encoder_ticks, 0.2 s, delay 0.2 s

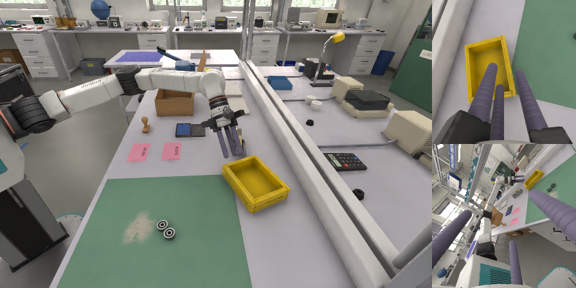R joints 112 81 99 142 140 26 -28, 400 -43 330, 25 97 -7, 96 -26 -12, 116. L joints 131 73 54 68 100 73 -55, 710 613 136, 61 -25 -75, -38 -92 0, 39. Torso joints 585. Camera 1031 142 576, -52 62 -58, 76 65 2
3319,2972,3174,3662,3642,2343,1724,116,3541,2883,2662,2827,3191,2882,1421,39,585

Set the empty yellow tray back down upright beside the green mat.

3319,2971,3173,3661,3641,2343,1724,116,3634,2934,2658,2853,3109,2988,1400,40,585
